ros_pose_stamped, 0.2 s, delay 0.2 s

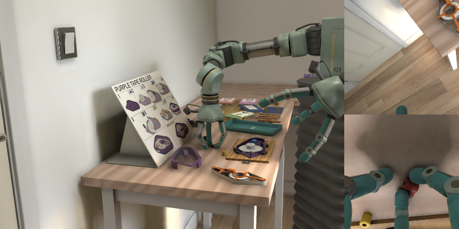R 485 -209 15, 0 0 -100, -97 -26 0, 24, tips 0 -21 147, 17 10 147, -17 10 146. L 505 280 203, 57 -52 -64, -72 -69 -8, 142, tips 0 82 147, 71 -41 147, -71 -41 147. Base. Camera 1013 1015 441, -30 -93 -23, -95 31 -4
right_pose: {position: {x: 0.4850, y: -0.2092, z: 0.0147}, orientation: {x: 0.792, y: -0.610, z: 0.002, w: 0.001}}
right_gripper: {position: 0.0242}
right_thumb: {thumb_x: 0.0000, thumb_y: -0.0205, thumb_z: 0.1465}
right_index: {index_x: 0.0172, index_y: 0.0098, index_z: 0.1465}
right_middle: {middle_x: -0.0173, middle_y: 0.0101, middle_z: 0.1462}
left_pose: {position: {x: 0.5051, y: 0.2802, z: 0.2028}, orientation: {x: 0.825, y: -0.373, z: 0.404, w: 0.132}}
left_gripper: {position: 0.1421}
left_thumb: {thumb_x: 0.0000, thumb_y: 0.0820, thumb_z: 0.1466}
left_index: {index_x: 0.0711, index_y: -0.0410, index_z: 0.1465}
left_middle: {middle_x: -0.0711, middle_y: -0.0411, middle_z: 0.1465}
base: {forward: 0.0000, left: 0.0000, turn_left: 0.000}

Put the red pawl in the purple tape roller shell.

right_pose: {position: {x: 0.4850, y: -0.2091, z: 0.0146}, orientation: {x: 0.792, y: -0.611, z: 0.002, w: 0.001}}
right_gripper: {position: 0.0175}
right_thumb: {thumb_x: 0.0000, thumb_y: -0.0210, thumb_z: 0.1466}
right_index: {index_x: 0.0116, index_y: 0.0069, index_z: 0.1466}
right_middle: {middle_x: -0.0127, middle_y: 0.0071, middle_z: 0.1463}
left_pose: {position: {x: 0.5052, y: 0.2801, z: 0.2028}, orientation: {x: 0.825, y: -0.373, z: 0.404, w: 0.131}}
base: {forward: 0.0001, left: 0.0001, turn_left: 0.000}
